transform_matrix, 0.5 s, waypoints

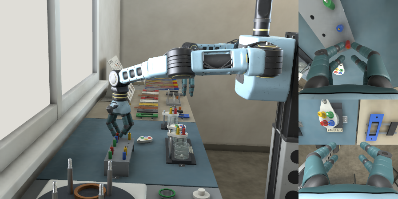R 320 -357 971, 0 0 -100, 9 -100 0, 55, tips 18 -35 131, 19 35 131, -19 36 131, -19 -35 131. L 583 82 879, 0 0 -100, 95 -31 0, 13, tips 19 14 131, 19 -15 131, -19 -16 131, -19 15 131. Base. Camera 325 1374 1313, 11 -97 -22, -99 -12 3
right matrix: 0.996 0.094 0.000 0.320 0.094 -0.996 0.002 -0.357 0.000 -0.002 -1.000 0.971; gripper: 0.055; thumb: 0.018 -0.035 0.131; index: 0.019 0.035 0.131; middle: -0.019 0.036 0.131; ring: -0.019 -0.035 0.131
left matrix: 0.308 0.951 -0.003 0.583 0.951 -0.308 0.001 0.082 0.000 -0.003 -1.000 0.879; gripper: 0.013; thumb: 0.019 0.014 0.131; index: 0.019 -0.015 0.131; middle: -0.019 -0.016 0.131; ring: -0.019 0.015 0.131
base: 0.000 0.000 0.000

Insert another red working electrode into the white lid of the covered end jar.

right matrix: 0.996 0.088 -0.002 0.320 0.088 -0.996 0.004 -0.357 -0.002 -0.004 -1.000 0.971; gripper: 0.054; index: 0.019 0.036 0.131; ring: -0.019 -0.036 0.131
left matrix: 0.308 0.951 -0.001 0.583 0.951 -0.308 0.000 0.082 0.000 -0.001 -1.000 0.877; gripper: 0.000; thumb: 0.019 0.007 0.130; index: 0.019 -0.005 0.129; middle: -0.019 -0.008 0.129; ring: -0.019 0.006 0.129
